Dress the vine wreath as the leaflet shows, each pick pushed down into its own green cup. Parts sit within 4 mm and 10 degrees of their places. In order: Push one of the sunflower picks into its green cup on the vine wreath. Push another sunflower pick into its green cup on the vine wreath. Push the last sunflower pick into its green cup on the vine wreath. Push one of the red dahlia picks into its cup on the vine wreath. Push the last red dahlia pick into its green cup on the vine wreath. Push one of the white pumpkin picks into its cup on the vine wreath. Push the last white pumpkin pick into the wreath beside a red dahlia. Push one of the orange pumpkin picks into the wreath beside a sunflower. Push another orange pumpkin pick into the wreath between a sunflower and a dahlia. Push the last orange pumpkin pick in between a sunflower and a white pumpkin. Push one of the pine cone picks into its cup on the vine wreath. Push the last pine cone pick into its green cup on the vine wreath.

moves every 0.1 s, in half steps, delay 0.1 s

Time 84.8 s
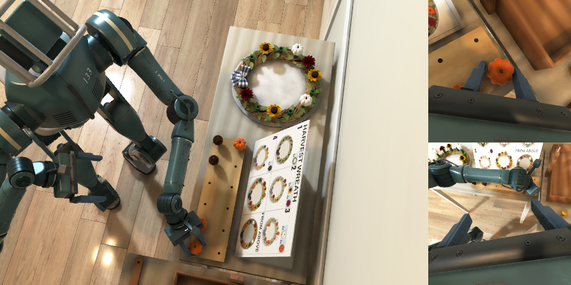C569 R420798341576564513519497402110e336814297 L480873302534580451417500444049e470824404

L500500500500500500493
hold
hold
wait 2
L500476500
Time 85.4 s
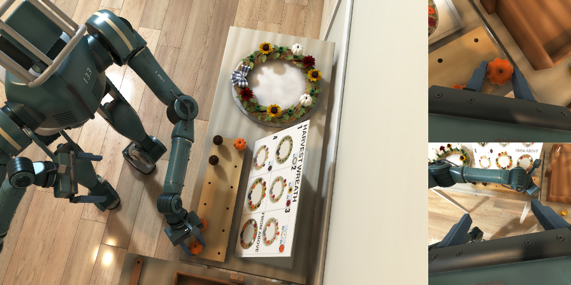C569 R420798341576564513519497402110e336814297 L480873302534580451417500444045e470824404

L500450502
L503422507
L509410516500498500500
L521424544500492500500
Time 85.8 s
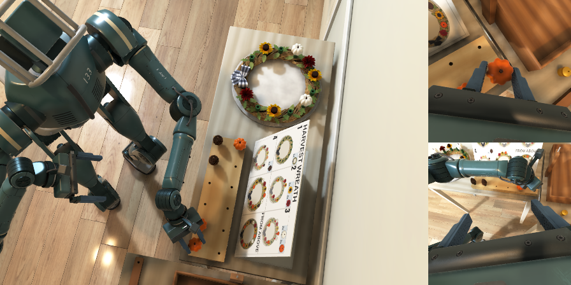C569 R420798341576564513519497402110e336814297 L481860303534580451417500444045e473820405

L532450573500488500500
L540478593500486500500
L544496601502484500500
L544504601502484500500
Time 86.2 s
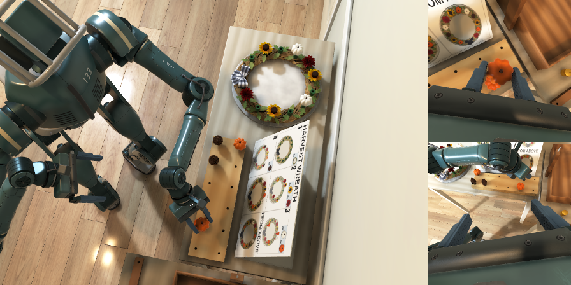C569 R420798341576564513519497402110e336814297 L488851319538580454423501437045e483817416

L544504601500484502500
L542506602500484502500
L539506604502484500500
L535504605502486500500
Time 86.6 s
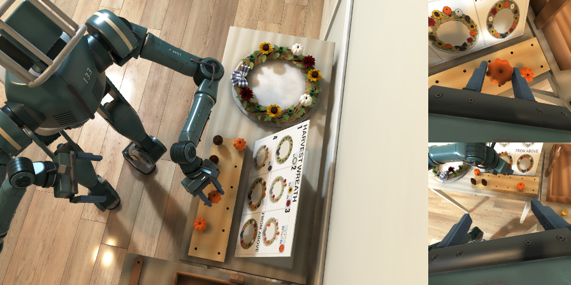C569 R420798341576564513519497402110e336814297 L498851341543580458431500428045e491819434

L533504604502486500500
L531504606502486500500
L529504605500484500500
L524504608500482500500e498482596
